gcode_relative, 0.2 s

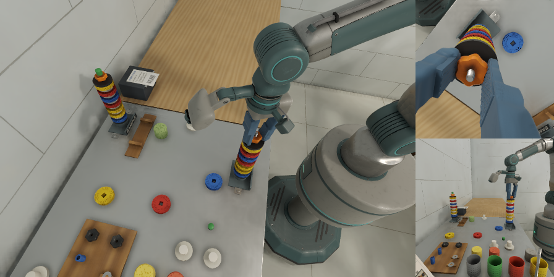R 409 246 239, 0 1 -100, 75 66 0, 29. Camera 384 591 714, 21 -51 -83, -90 -44 4

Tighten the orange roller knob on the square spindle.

G91 G1 X1.5 Y-1.2 Z0.0 A-0.3 B0.3 C-8.5 S0.0
